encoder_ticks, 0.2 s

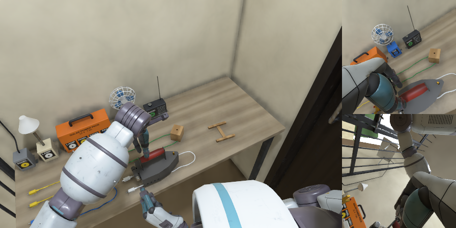R joints 41 3 -103 88 -105 -68 84, 367 379 113, 92 39 3, -22 45 87, 0, tips 30 54 100, 26 60 154, 8 54 93. L joints 21 60 -12 129 44 -96 61, 501 372 187, -22 -10 -97, -88 -40 25, 24, tips 21 -33 155, 29 -86 157, 6 -70 150. Torso joints 543. Camera -22 262 927, 69 -1 -73, -8 -100 -6
2516,2083,876,3047,854,1273,2998,0,30,54,100,26,60,154,8,54,93,2285,2733,1913,3520,2552,953,2747,24,21,-33,155,29,-86,157,6,-70,150,543

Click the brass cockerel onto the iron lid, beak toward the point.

2515,2083,876,3046,854,1272,2999,0,30,55,100,26,58,154,8,54,93,2285,2733,1912,3519,2552,954,2747,76,21,11,153,23,-128,154,8,-53,100,543
